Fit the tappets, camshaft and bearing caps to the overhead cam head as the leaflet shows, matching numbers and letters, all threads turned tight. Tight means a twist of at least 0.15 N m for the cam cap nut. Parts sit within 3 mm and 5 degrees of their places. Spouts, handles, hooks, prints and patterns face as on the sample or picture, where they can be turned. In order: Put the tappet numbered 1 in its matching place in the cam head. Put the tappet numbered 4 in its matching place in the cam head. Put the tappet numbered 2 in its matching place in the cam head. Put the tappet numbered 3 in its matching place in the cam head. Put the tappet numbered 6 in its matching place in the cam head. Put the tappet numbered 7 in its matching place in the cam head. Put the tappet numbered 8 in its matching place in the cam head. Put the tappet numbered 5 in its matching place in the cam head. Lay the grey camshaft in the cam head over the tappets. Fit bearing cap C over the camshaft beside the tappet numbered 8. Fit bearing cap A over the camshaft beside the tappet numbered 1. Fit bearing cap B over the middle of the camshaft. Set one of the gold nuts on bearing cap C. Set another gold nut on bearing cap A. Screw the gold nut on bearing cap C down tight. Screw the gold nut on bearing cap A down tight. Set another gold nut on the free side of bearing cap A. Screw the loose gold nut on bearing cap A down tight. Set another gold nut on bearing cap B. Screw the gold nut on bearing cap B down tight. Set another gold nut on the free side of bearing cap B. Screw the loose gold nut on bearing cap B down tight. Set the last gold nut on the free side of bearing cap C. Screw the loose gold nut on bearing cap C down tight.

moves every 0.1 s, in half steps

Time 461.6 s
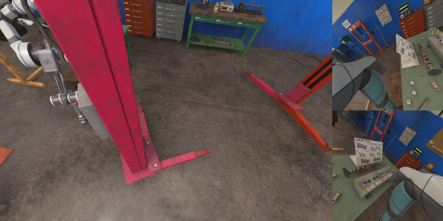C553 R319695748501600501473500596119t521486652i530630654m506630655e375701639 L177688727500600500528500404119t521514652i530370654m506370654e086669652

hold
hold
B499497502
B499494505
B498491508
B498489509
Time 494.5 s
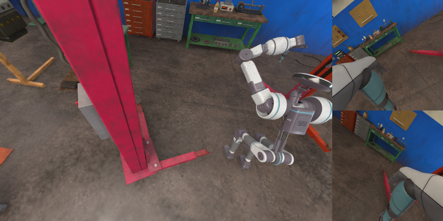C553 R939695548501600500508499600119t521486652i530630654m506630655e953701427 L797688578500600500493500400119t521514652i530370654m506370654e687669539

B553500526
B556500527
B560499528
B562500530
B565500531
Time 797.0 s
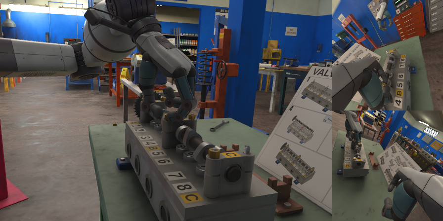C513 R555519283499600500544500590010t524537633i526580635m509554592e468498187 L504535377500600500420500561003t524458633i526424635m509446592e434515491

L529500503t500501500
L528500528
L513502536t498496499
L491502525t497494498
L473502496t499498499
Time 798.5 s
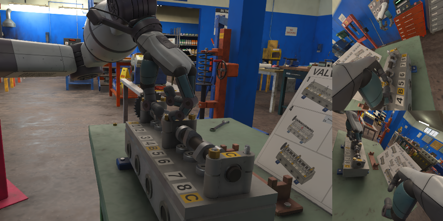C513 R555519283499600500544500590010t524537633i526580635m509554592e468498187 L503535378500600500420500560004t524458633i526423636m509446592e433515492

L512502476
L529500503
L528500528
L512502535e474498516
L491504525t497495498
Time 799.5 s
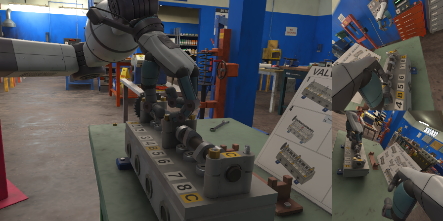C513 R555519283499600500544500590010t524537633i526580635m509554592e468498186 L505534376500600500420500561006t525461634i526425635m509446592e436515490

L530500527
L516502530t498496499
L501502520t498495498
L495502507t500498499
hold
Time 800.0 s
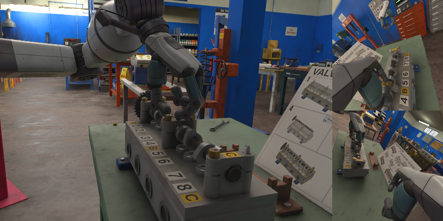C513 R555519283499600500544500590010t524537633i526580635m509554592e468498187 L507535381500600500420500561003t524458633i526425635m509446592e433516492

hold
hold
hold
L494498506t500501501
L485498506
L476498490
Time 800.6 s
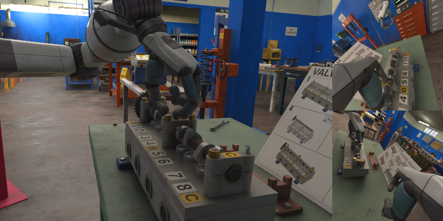C513 R555519283499600500544500590010t524537633i526580635m509554592e468498187 L506535382500600500420500561003t524459633i526425635m509446592e432516493

L476500472e511490494
L490502464
L514502475
L529500503
L528500528
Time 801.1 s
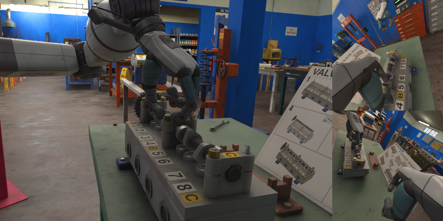C513 R555519283500600500544500590010t524537633i526580635m509554592e468498187 L506534377500600500420499561007t526462635i526425635m509446592e436515490

L510500536t498496498
L486502525t497495498
L471500497t499498499
L473498474
L490500464
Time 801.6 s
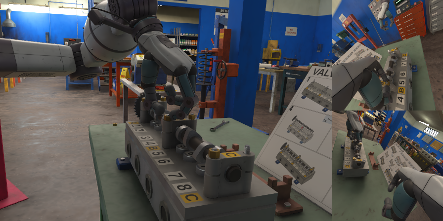C513 R555519283499600500544500590010t524537633i526580635m509554592e468498187 L503534379500600500420500560004t524458633i526421637m509446592e433515492

L514502475
L530500502e511492494
L528500528e491496505
L510500536e474502516
L487502527
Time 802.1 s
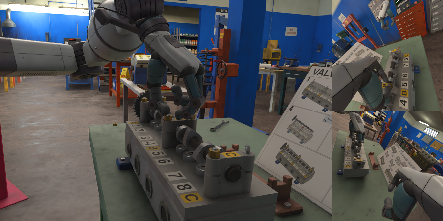C513 R555519283500600500544500590010t524537633i526580635m509554592e468498187 L507534381500600500420500560004t524460633i526425635m509446592e434515492

L472502499
L473500474
L491500462501500502500
L515502472
L530500500
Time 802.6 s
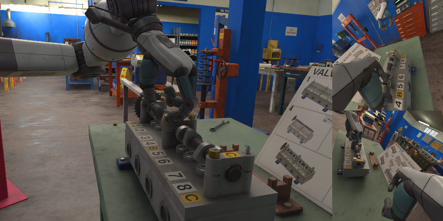C513 R555519283500600500544500590010t524537633i526580635m509554592e468498186 L504534376499600500420499560003t524459633i526425635m509446592e436515490

L528500528
L509502538
L491502534t493496499
L474504502t497498499
L473500474t499500500
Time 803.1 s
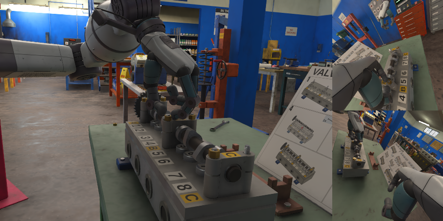C513 R556519283499600500544500590010t524537633i526580635m509554592e468498187 L505535382500600500420500560004t524458633i526422636m509446592e432516493

L491500462t500501500e523490488
L514500470i501505498e531494481
L530498500t501500500i500501499e514500492
L530502527e493504504
L516502530i500499501
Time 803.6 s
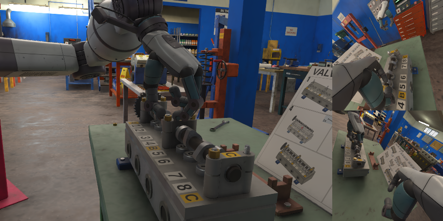C513 R555519283500600500544500590010t524537633i526580635m509554592e468498187 L507534378499600500420499560008t529463635i527425635m509446592e436515490

L500502521t494494498
L486502499
L484498486t500499500
L489500488500496500500t501501500
L497502495500494500500
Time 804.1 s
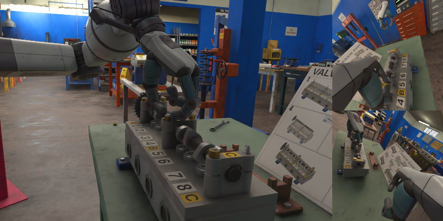C513 R555519283499600500544500590010t524537633i526580635m509554592e468498186 L505535379499600500419499559003t524458633i527424636m509446592e434515491

L500502500500494500500
L501502502500498500500
hold
hold
Lt500499500i500502499
Lt500495500i501506500
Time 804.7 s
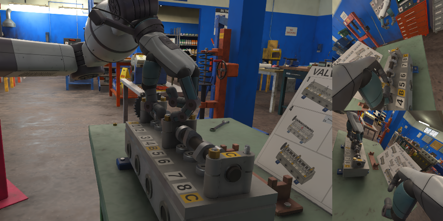C513 R555519283499600500544500590010t524537633i526580635m509554592e468498187 L505535379499600500418499558003t524459633i527425636m509446592e434515491

hold
Lt500501500i501505500
Lt500497498i500504497
Lt502488494i502511493m500500497
Lt503480489i504518488m500501496
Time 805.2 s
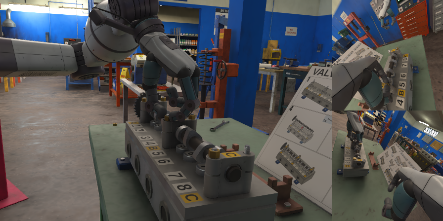C513 R555519283499600500544500590010t524537633i526580635m509554592e468498186 L505535379499600500418499558000t524457633i527428636m509446592e434515491

Lt503479489i504519488
Lt503478489i505521487m500500496
Lm500500496
Lm500500496
Lt503479488m500500496
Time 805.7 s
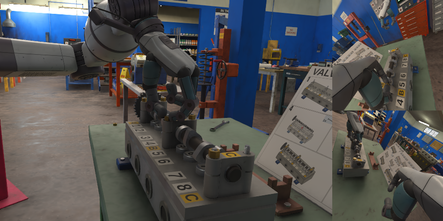C513 R555519283499600500544500590010t524537633i526580635m509554592e468498187 L505535379499600500418500558000t524456633i527428636m509446585e434515491

L500502500500504500500
L499500498500530500500m500500496
L501500497500560500500
L501502497500574500500
L498500496498576501500i505521486m500498498e523518483
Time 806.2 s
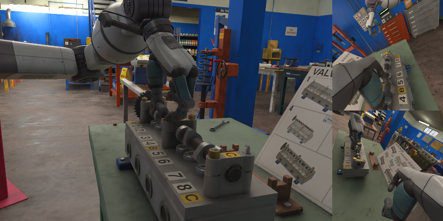C513 R555519283499600500544500590010t524537633i526580635m509554592e468498187 L505535379500600500444500583000t527455633i527428636m509446580e435519490

L498500496499576503500
L497502495500576500500
L497502495500576500500
L497502495501576502500e554512457
L497502495501576502500
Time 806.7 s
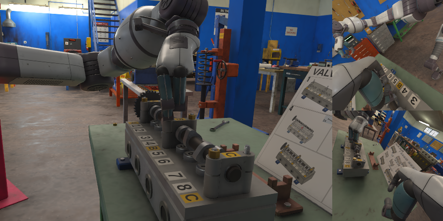C513 R555519283499600500544500590010t524537633i526580635m509554592e468498187 L505535378500600500509500600000t528456633i527428636m509444579e446523482

L498502496500572500500
L498502496500548500500
hold
Lt496479488
hold
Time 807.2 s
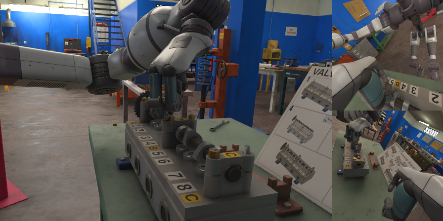C513 R555519283499600500544500590010t524537633i526580635m509554592e468498187 L505534378500600500542500591000t530456634i527428636m509444579e453525476

Lt498484492i504517490
Lt498494497i501506497
Lt500501500i500499500
L500504500501500502500
Lt500501500i500498500
Lt500502500
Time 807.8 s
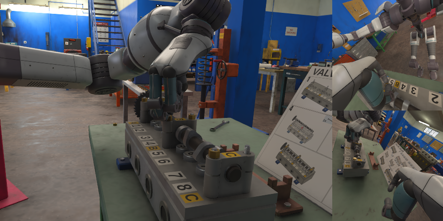C513 R555519283499600500544500590010t524537633i526580635m509554592e468498187 L505535378499600500542500591001t530457634i527427636m509444579e453525475

L500500500t500503500i499497500
Lt500504500
Lt499502500i500498500m500501503
Lt497499500m500501507
Lt496498500i500500499m500500507
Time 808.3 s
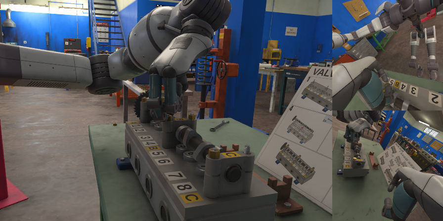C513 R555519283499600500544500590010t524537633i526580635m509554592e468498187 L505535378499600500542500591005t528460634i527424636m509445583e454525475

L502500499t496498500m500500508
L504500498500494500500m500500507
L503500501500462500500e471492527
L501500502502426499500
L498500505502406499500t499500499
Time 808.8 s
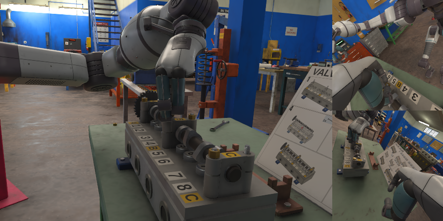C513 R555519283499600500544500590010t524537633i526580635m509554592e468498187 L506535378499600501507499600004t525459634i526424635m509445591e448523480

L498500505499404498500e429478558
L499500503499406498500
L499498503499412498500m499501501
L498498501498442496500
L500500500498476496500m500500501
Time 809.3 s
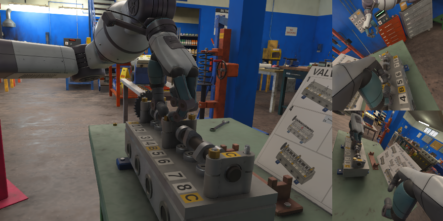C513 R555519283499600500544500590010t524537633i526580635m509554592e468498187 L505535379499600501442499581003t524459633i526424635m508446592e435517491

hold
hold
Li500501500
Li501505500
hold
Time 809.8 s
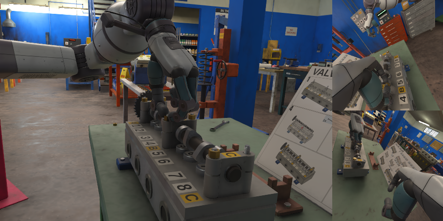C513 R555519283499600500544500590010t524537633i526580635m509554592e468498187 L505535379499600500441499581002t524459633i527427635m509446593e435517491

Li501505500
Lt500498500i500502499
Lt501490496i501508495m500500497
L498500501t502483492i503514491m500501496
Lt502483492i503515491
Lt501488494i502512493m500500496
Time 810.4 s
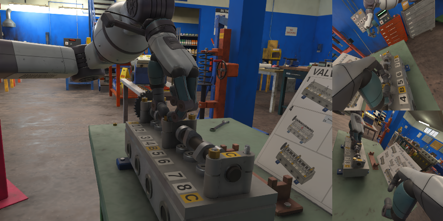C513 R555519283499600500544500590010t524537633i526580635m509554592e468498187 L505535379499600500441499581000t524457633i527428635m509446589e435517491

Lt502486493i502514491m500500496
Lt502486493m500500496
Lm500500496
L497500499500504500500t501484492i501516490m500500496
L499500498500528500500t502482491i502518489m500500496
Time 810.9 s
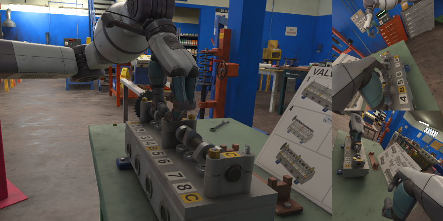C513 R555519283499600500544500590010t524537633i526580635m509554592e468498187 L505535379500600500444499583000t524456633i535431635m509446582e435517491

L501500497500554500500t502481489i499518488m500500497
L504500498500568500500t503481490i496517490m500499497e533516476
L509500500498572501500t506479488i503521487
L509502500498572501500
L508502498500572500500
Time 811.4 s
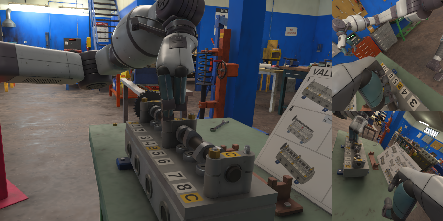C513 R555519283500600500544500590010t524537633i526580635m509554592e468498187 L505535378500600499503501600000t527457633i527429636m509445579e443522484

L507502496501572502500e559506453
L507502496501570502500e558500451
L504502495501546502500
L504502498500518500500t497478488m500499500
L504502498500504500500
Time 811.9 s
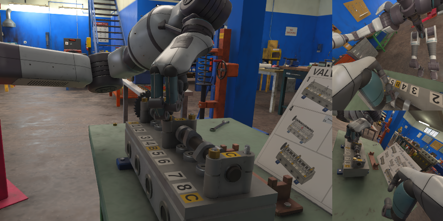C513 R555519283499600500544500590010t524537633i526580635m509554592e468498187 L505534378500600499542501591000t532457633i527429637m509444579e453523476

hold
Lt498483491i504518489
Lt498493497i502507496
Lt500501500i500499500
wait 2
Lt499502500i499498500
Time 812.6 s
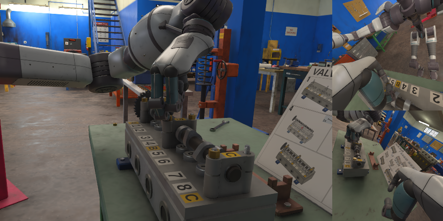C513 R555519283499600500544500590010t524537633i526580635m509554592e468498187 L506535378499600500542501591001t532458634i527428636m509444579e454523475

Lt499503500i499497500
Lt497507500i499491499m500501503
Lt495507500i499492499m500501507
Lt494504500m500500507
Lt496501500i500499500m500500508
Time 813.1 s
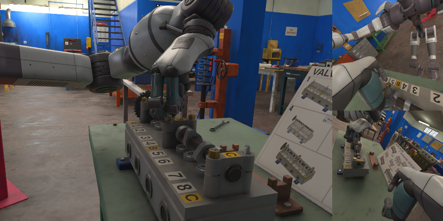C513 R555519283499600500544500590010t524537633i526580635m509554592e468498187 L506535377499600500542501591013t527465633i526419635m509445585e454523475

Lt497499500m500500507
Lm500501506
hold
hold
L500488500
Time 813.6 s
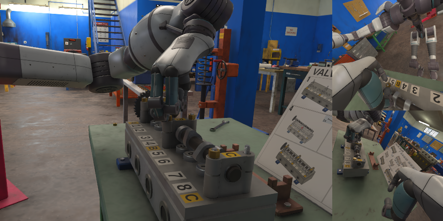C513 R555519283499600500544500590010t524537633i526580635m509554592e468498187 L506535377499600500542501591011t525464633i526419636m509446592e454523475

L497474504
L490460528
L479454559
L469466582e447482549
L464486594e432490556
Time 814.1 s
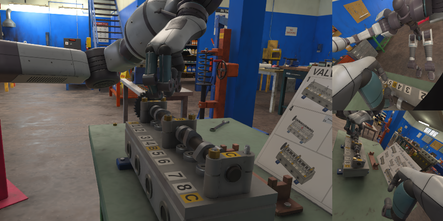C513 R555519283499600500544500590010t524537633i526580635m509554592e468498186 L502526388500600500542500591011t525464633i526419636m509446593e448519481

L462496599e427500555
L464500598e427502550
L463502597
L463502597
L463502597
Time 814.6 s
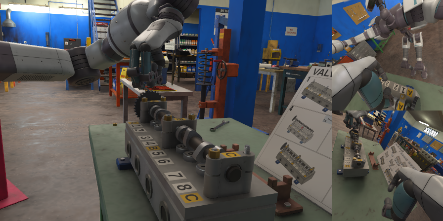C513 R555519283499600500544500590010t524537633i526580635m509554592e468498187 L492525414500600499542501591011t525464633i526419636m509446593e428520494

L464502598e424494536
L464504598e423490534
L464504598
L463508597
L463508597
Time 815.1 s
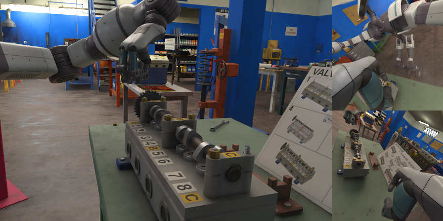C513 R555519283499600500544500590010t524537633i526580635m509554592e468498187 L481526440500600499542501591011t525464633i526419636m509446593e407519503

L463510597e429492520
L466512597e430490517
L465514596e437492513
L465520596e436494511
L465526596502500499500e435486510
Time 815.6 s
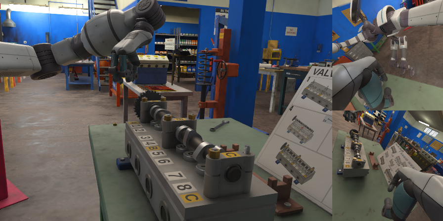C513 R555519283499600500544500590010t524537633i526580635m509554592e468498187 L471530466500600499542501591011t525464633i526419636m509446593e388518507

L466528593e432470509
L466536590e438470506
L467544588e446478504
L470556579e454486502
L474566570
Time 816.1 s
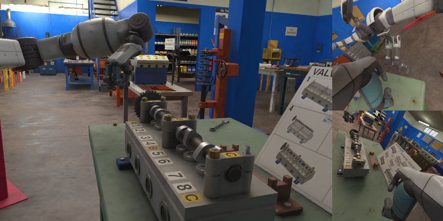C513 R555519283499600500544500590010t524537633i526580635m509554592e468498187 L462541490500600499542501591011t525464633i526419636m509446593e372512509

L481578558
L486588542
L492576523
L498552508
L498526501
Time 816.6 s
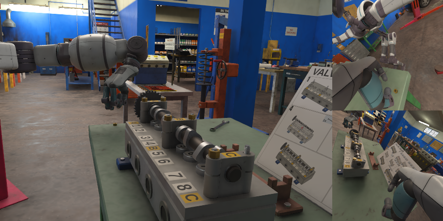C513 R555519283499600500544500590010t524537633i526580635m509554592e468498187 L459560500500600499542501591011t525464633i526419636m509446593e367515508

hold
hold
hold
hold
L500522500
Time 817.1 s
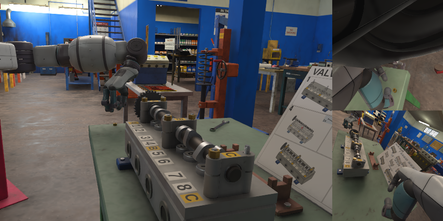C513 R555519283499600500544500590010t524537633i526580635m509554592e468498187 L459561500500600500542500591011t525464633i526419636m509446593e367515508

L498544501501504502500
L498560501501506502500
L501560502
L500544500500502500500
L500522500
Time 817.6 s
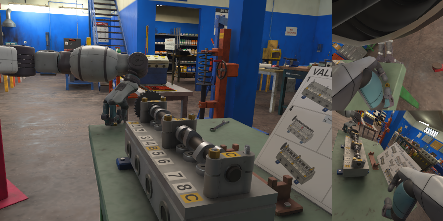C513 R555519283499600500544500590010t524537633i526580635m509554592e468498187 L458575500499600500545501589011t525464633i526419636m509446593e368518508

L500508500
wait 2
Lt500499500i500502500
Lt500496500i501505500
hold
Li501505500
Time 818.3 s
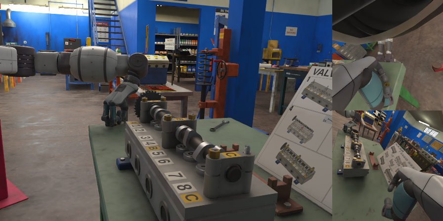C513 R555519283499600500544500590010t524537633i526580635m509554592e468498187 L458575500499600500545500589006t525461634i527424635m509446593e368518508

Lt499497500i500505500
Li500505500
Lt500497500i501505500
Lt500501500i500501500
L500500500t500499499i500501499m500500499
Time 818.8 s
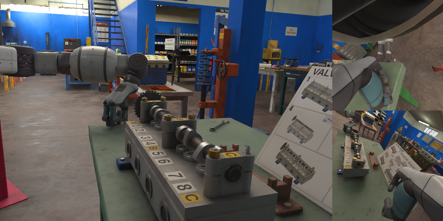C513 R555519283499600500544500590010t524537633i526580635m509554592e468498187 L458575500499600500545500589002t524460634i527429636m509446593e368518508

Lt501496497i500503497m500500496
Lt501494497i501504497
Lt501495498i501504498m500500496
Lt501495498i501505498m500500496
Lm500500496
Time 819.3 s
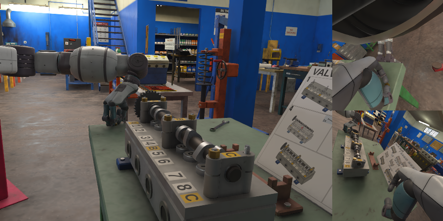C513 R555519283499600500544500590010t524537633i526580635m509554592e468498187 L458575500499600500545500589000t524458632i527429635m509446586e367518508

Lm500500496
Lm500500496
L500498500
L500494500m500500496
L501488497
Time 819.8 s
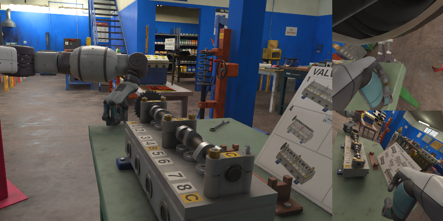C513 R555519283499600500544500590010t524537633i526580635m509554592e468498187 L458574500499600500545500589000t524458632i527429635m509446581e367518508

L501476493502498499500
L500462482500494500500m500499499e494482501
L501452452500488500500
L503448421500484500500
L505458402500482500500
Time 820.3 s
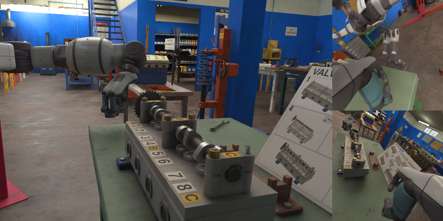C513 R555519283499600500544500590010t524537633i526580635m509554592e468498187 L459563488499600501537499593000t524458632i527429635m509445579e365515508

L506466397497480499500
L509472393497480499500
L512472394497480499500
L516472394497480499500
L519472395497480499500e519496501
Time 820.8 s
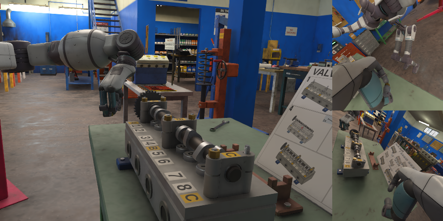C513 R555519283499600500544500590010t524537633i526580635m509554592e468498187 L462555459499600502519498598000t524458632i527429635m509445579e366514508

L522472396497482499500e528496501
L524472397497482499500e537500501
L526472396497480499500
L529472396497480499500
L534472398497480499500
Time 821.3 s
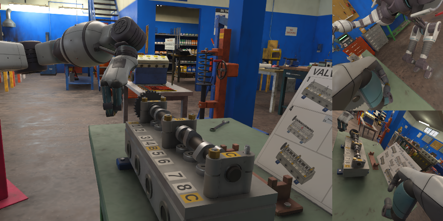C513 R555519283499600500544500590010t524537633i526580635m509554592e468498187 L469548432499600502502498600000t524458632i527429635m509445579e377515508

L535472400497480499500e571502494
L538472401497482499500e575498492
L541472401497482499500e582498488
L544470400497480499500e586494484
L545472401499480498500e591494479
